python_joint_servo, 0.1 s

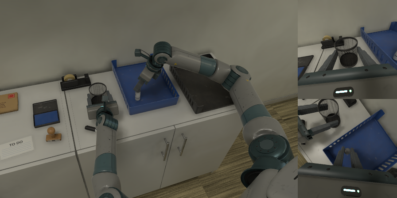R joints 53 67 -39 102 -110 88 24, 635 -511 98, 38 1 -93, 2 -100 0, 23. L joints 68 -22 -80 39 -154 19 40, 790 -407 55, 63 -70 -34, -74 -67 0, 79. Torso joints 615. Camera 284 247 959, 24 -62 -75, -90 -43 7
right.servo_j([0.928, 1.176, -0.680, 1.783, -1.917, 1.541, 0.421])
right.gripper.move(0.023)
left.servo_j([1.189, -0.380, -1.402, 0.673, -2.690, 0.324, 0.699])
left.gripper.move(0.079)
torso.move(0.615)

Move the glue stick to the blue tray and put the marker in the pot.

right.servo_j([0.918, 1.176, -0.682, 1.782, -1.922, 1.529, 0.421])
right.gripper.move(0.017)
left.servo_j([1.188, -0.380, -1.401, 0.675, -2.692, 0.324, 0.700])
left.gripper.move(0.073)
